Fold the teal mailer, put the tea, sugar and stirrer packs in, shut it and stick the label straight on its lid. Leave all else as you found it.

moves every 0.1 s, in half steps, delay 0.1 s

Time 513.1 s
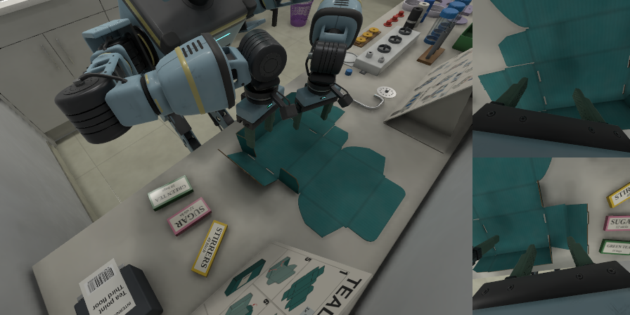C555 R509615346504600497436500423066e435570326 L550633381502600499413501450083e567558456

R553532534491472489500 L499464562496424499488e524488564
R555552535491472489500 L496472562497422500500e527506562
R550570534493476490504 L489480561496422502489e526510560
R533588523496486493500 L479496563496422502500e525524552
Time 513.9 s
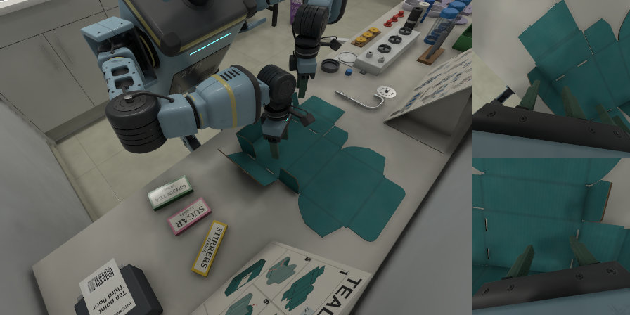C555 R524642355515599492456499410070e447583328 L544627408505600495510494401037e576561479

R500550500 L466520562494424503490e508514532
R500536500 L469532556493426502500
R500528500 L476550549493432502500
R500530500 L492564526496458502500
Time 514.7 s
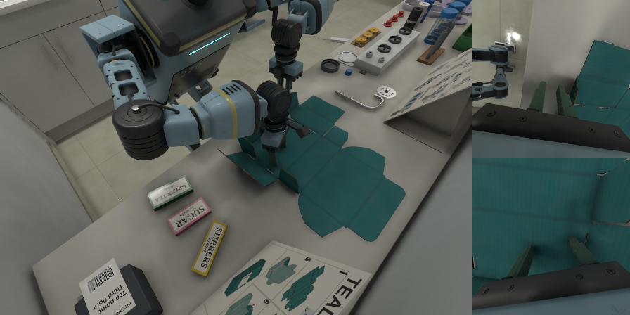C555 R524649355516598492456500410070e447586328 L536643422508599492570489430022e580569484

hold
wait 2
L504502496
hold
L506502497
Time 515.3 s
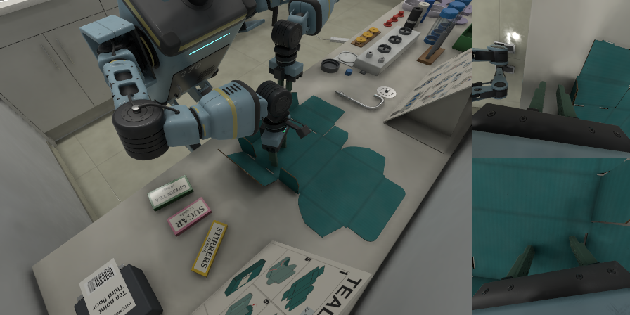C555 R524649355516598492456500410070e447586328 L537644422508599492570489430022e580569483

hold
hold
L501502499
L512496487500500500508
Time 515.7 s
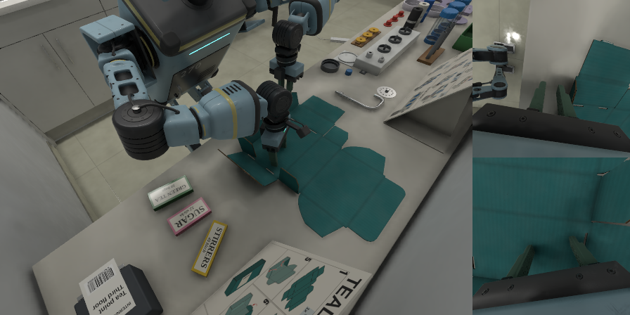C555 R524649355516598492456500410070e447586328 L537644422508599492570489430022e580569484

L532484464e497488494
L538480451499500499522e495486487
L531484450497500497500e494490478
L514488450494500494508
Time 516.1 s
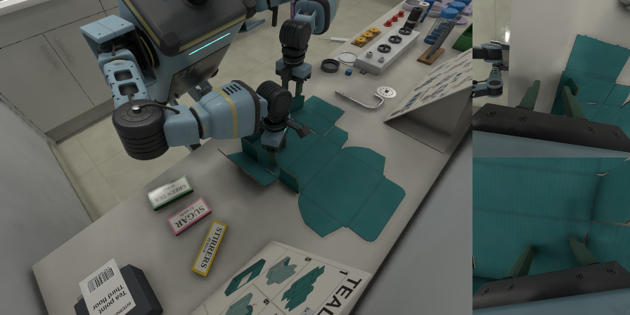C555 R524649355516598492456500410070e447586328 L543640413509599491570487430046e579567481

L494492448493500493500
L475498445493500493500
L460502446493500493500
L454504453494500494488
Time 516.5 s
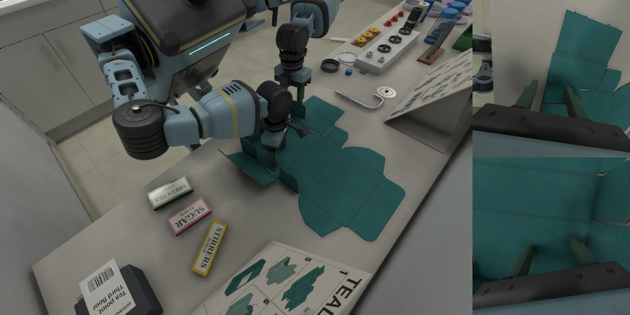C555 R524649355516598492456500410070e447586328 L538639402514598486569480431052e576566469

L454506462496500496500e476488441
L461506471497500497468
L471506481497500497500
L483506489496500499460
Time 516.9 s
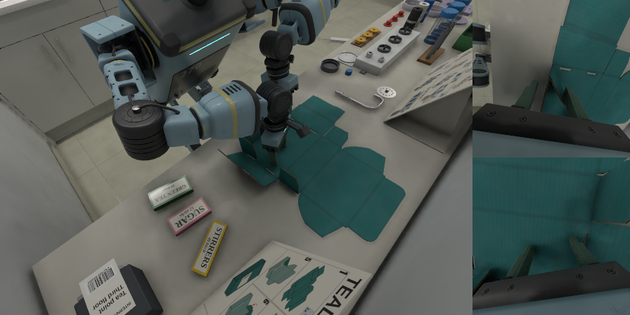C555 R524649355516598492456500410070e447586328 L529640396518597484569476431052e571564458

L493504496496500499460
L499502499497500497465
hold
L506502500501502501516
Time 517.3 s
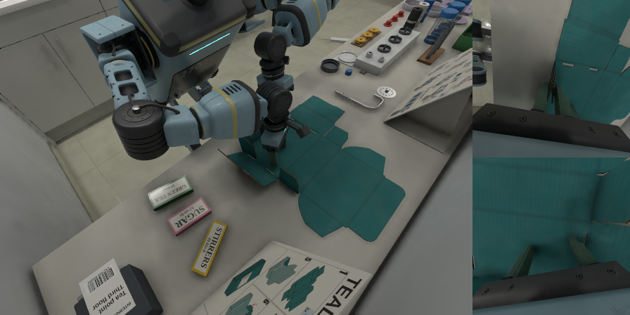C555 R524649355516598492456500410070e447586328 L528640396519596481568473432010e570564457

L509502505506502506500
L522494512509500508538
L540484519510500510500
L552472530510500510500
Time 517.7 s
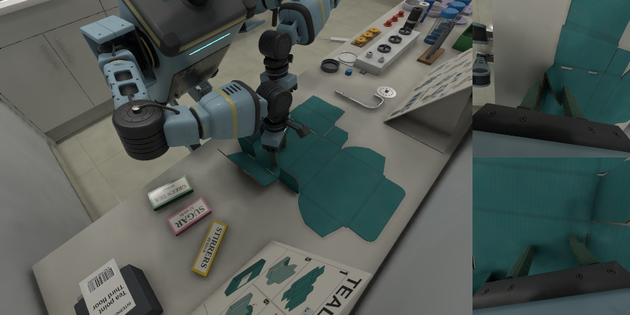C555 R524649355516598492456500410070e447586328 L532638398515598486569480431050e573565462

L553460543510500512500
L552458533512512511507
L552470506509532505500e508496538
L553478482507552501509e503500514
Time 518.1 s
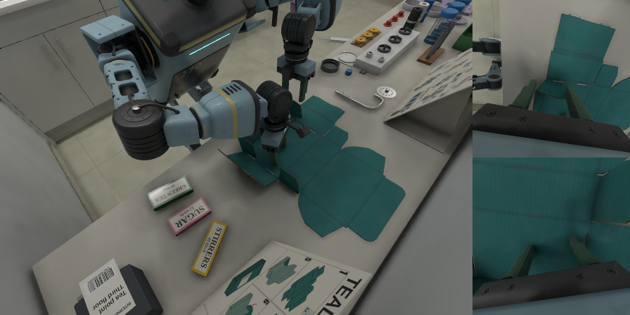C555 R524649355516598492456500410070e447586328 L543630405507599492562489422057e577564475

L556480473506562500500e503508503
L559486467506568500510e503512494
L557496460506572500500
L553508453504574501509
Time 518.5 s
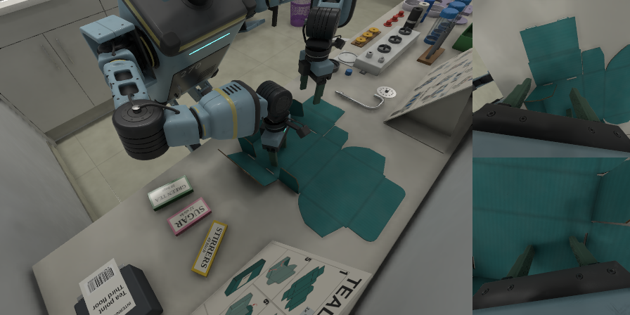C555 R524649355516598492456500410070e447586328 L555627398503600494518493402076e577566474

L550518445503574503500
L547524442501572501509
L544526442501570501500e490524449
L541532445500566500505e489524451
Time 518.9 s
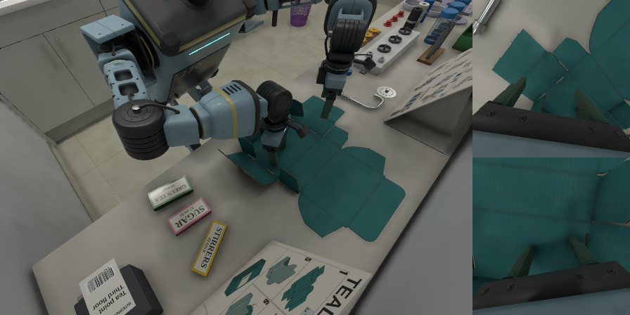C555 R524649355516598492456500410070e447586328 L565631386498600496465495406095e576573465

L540542450500560500500e488530452
L536552457500550500500
L529556467499536499500
L521558478499522499500
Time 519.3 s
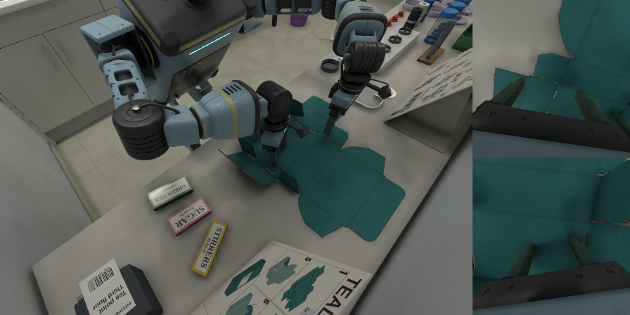C555 R524649355516598492456500410070e447586328 L572641378497600497434495425100e574580456

L514552488499512499500
L506542494
L503532497500502500500
L501520499
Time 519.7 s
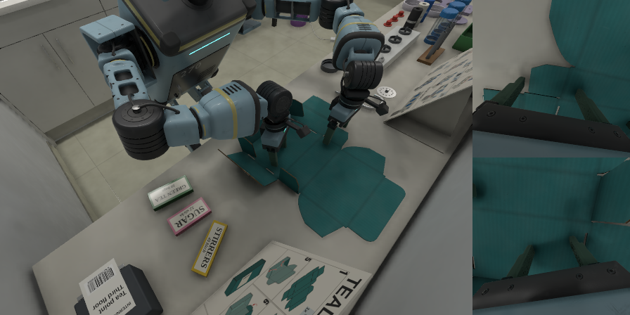C555 R524649355516598492456500410070e447586328 L573650376497600496429495429100e573585454

hold
hold
R500532500 L493510493
L484510488501500501500
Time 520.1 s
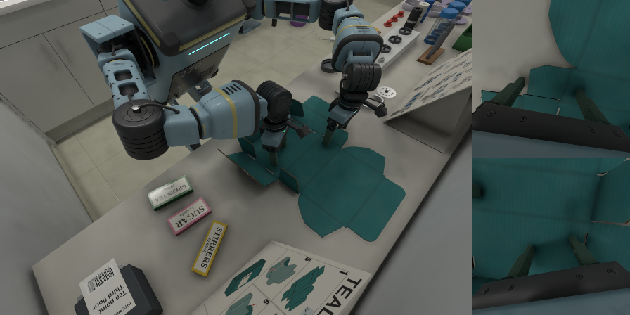C555 R524649355516598492456500410070e447586328 L573650376498600497429496429101e573585454

R500534500 L481508485
L486508486
L491504489
L490500490
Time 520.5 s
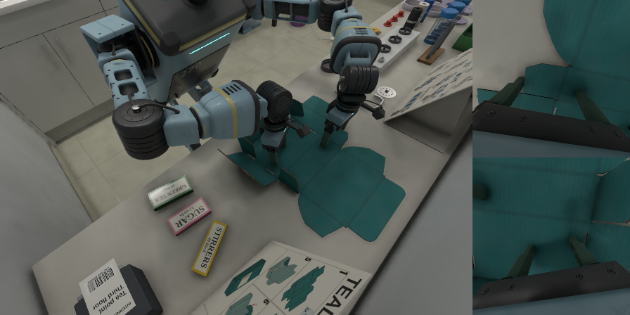C555 R524649355516598492456500410070e447586328 L572650375498600498429498429102e572585452

L490492490
L490480490
L488466486499500504507
L485464483
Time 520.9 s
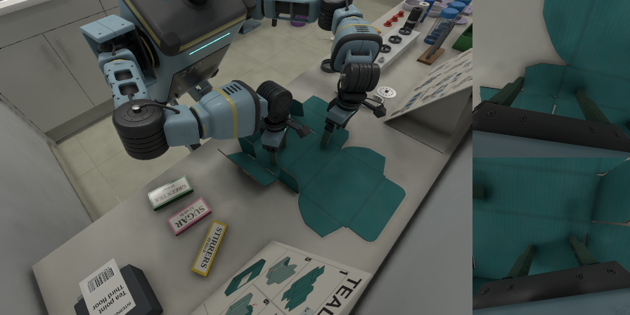C555 R524649355516598492456500410070e447586328 L571646375498600499429498429103e572583451

L493490493
L503522503
L506538506
L504536501
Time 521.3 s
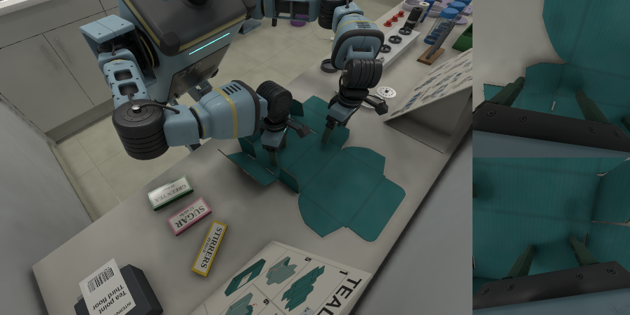C555 R524649355516598492456500410070e447586328 L572647375497600498429497430101e572584452

L497520494e499502499
L491504489
L488482486496500504500
L485468483493500507500
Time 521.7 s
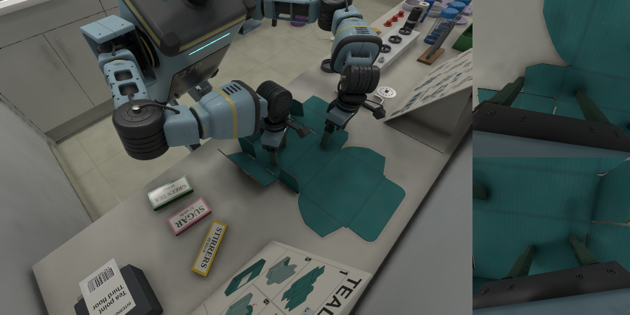C555 R524649355516598492456500410070e447586328 L572648375497600498429497429103e572584452

L481458479490500510500
L472458474490500510500
L465460467489502512500
L461468463489502512490
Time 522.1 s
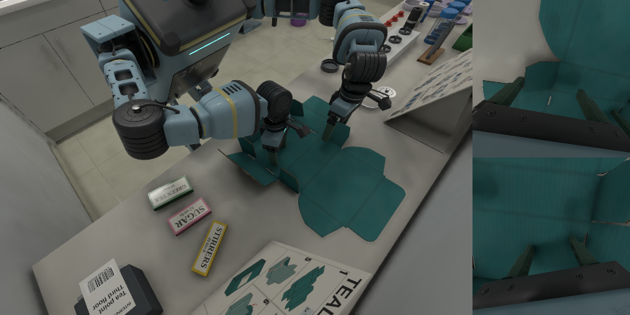C555 R524649355516598492456500410070e447586328 L569638372494600494430492429104e572580452

L462482464486502514500
L467494468485502519468
L470510468484500520500
L471526470484500520469
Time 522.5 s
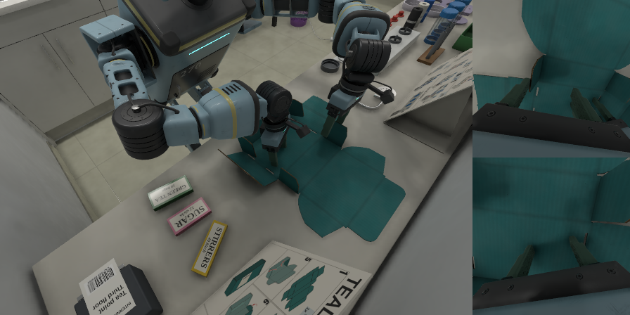C555 R524649355517598492456500410070e447586328 L563631366487598486431481430068e571579450

L475540477484500520500
R499534499 L483548483485500519500
L484546482486500514500
L480534475490500510500
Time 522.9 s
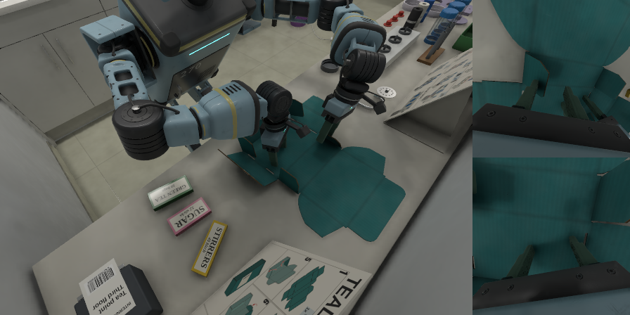C555 R524649355516598492456500410070e447586328 L558638362476594477433467433050e572586451

L482538478494500506500
L488538483
L496530490
L498522496
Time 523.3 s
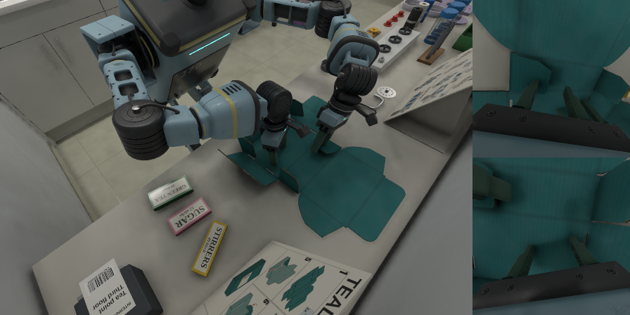C555 R524649355516598492456500410070e447586328 L555645359474593475434464434051e571590449

L500514497
L501508499501500501500
L507482504508500494500e494472489
L514454511517500485500
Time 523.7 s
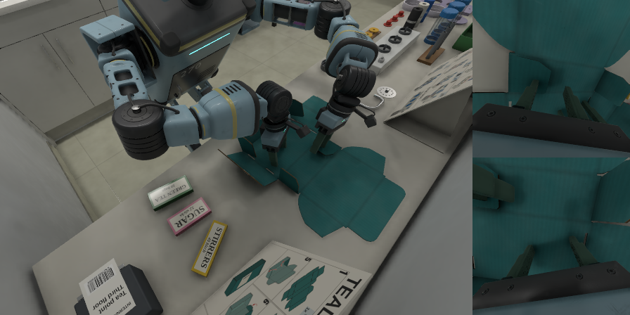C555 R524649355516598492456500410070e447586328 L555644360476594477433467433050e571588449

L527438521522500480500
L535446530525496477500
L532452525520478488500
L522456515514456500512
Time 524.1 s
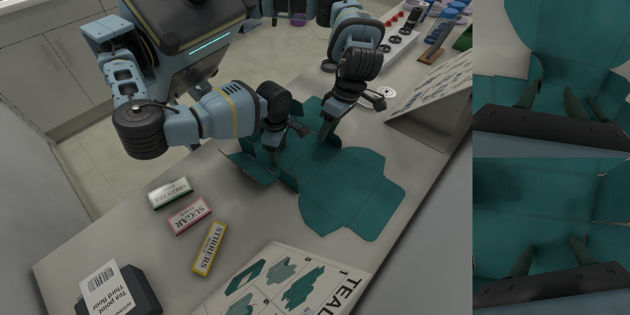C555 R524649355516598492456500410070e447586328 L561631365490599491435486425050e568577447

L519466512513440504500
L514480511514434505518
L514490511516432507500
L514498511519432507514
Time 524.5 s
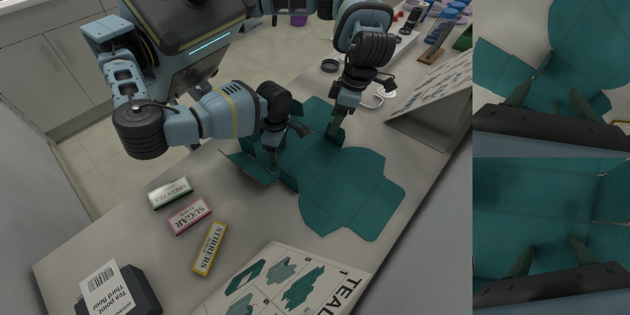C555 R524649355516598492456500410070e447586328 L564626368489599496477494403075e567574447

L514504511520432505500e490490490
L516510510520432505513
L516516510520430502500
L513524510520432500509
